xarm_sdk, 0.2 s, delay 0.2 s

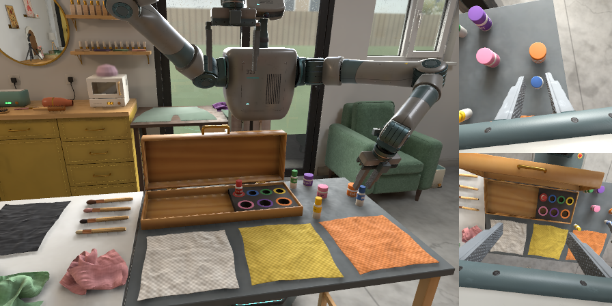R 405 -178 511, 0 0 -100, 0 100 0, 128. L 445 314 85, -42 -1 -91, -2 100 0, 40. Base. Camera 1376 -341 600, -92 15 -36, 16 99 1
right.set_servo_cartesian([405.0, -178.0, 511.1, -180.0, -0.1, 180.0])
right.set_gripper_position(850)
left.set_servo_cartesian([445.2, 314.5, 84.6, 179.9, -25.0, -179.0])
left.set_gripper_position(267)
base.move(0.0, 0.0, 0.0)

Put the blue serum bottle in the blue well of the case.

right.set_servo_cartesian([404.9, -177.9, 511.1, -180.0, -0.1, 180.0])
left.set_servo_cartesian([445.2, 315.1, 53.5, 179.9, -25.0, -179.0])
base.move(0.1, 0.0, 0.0)
